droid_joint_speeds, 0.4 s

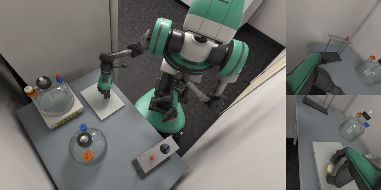R joints -17 23 45 133 58 -87 -23, 338 -407 36, 0 0 -100, 97 23 0, 42, tips 15 18 124, 24 75 125, 6 75 126, -10 40 66, -22 39 60. L joints 31 11 -65 134 -28 -93 124, 410 -92 151, 53 -70 -48, -76 -64 9, 96, tips 15 12 123, 21 -106 124, 4 -106 125, -13 -107 122, -28 -104 102. Torso joints 208. Base. Camera 810 -165 893, -53 -3 -85, -27 95 13

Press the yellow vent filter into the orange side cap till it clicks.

[-0.01, -0.01, -0.01, -0.01, -0.01, 0.02, -0.02, 0.57, 0.000, 0.005, 0.001, 0.000, -0.006, 0.001, 0.000, -0.008, 0.000, 0.000, 0.000, 0.000, 0.000, 0.000, 0.000, 0.00, 0.00, 0.00, 0.00, 0.00, 0.00, 0.00, 0.00, 0.000, 0.000, 0.000, 0.000, 0.000, 0.000, 0.000, 0.000, 0.000, 0.000, 0.000, 0.000, 0.000, 0.000, 0.000, 0.000, 0.000, 0.000, 0.000]
